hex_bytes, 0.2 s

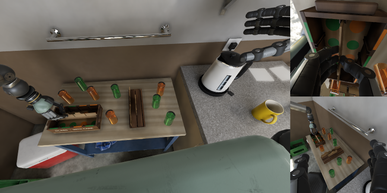R 264 162 285, -79 44 43, 45 -7 89, 126, tips 0 -75 145, 23 74 147, 0 74 147, -23 74 147. L -469 613 282, 35 93 -12, -3 14 99, 0, tips 0 9 144, 23 -5 146, 0 -5 147, -23 -5 146. Base. Camera 707, 0 83 55, 100 0 0

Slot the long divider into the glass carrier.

800800800800800800000800800800800800800800800800800800800812806839800800800FFF800800800800800800800800800800800800800800800
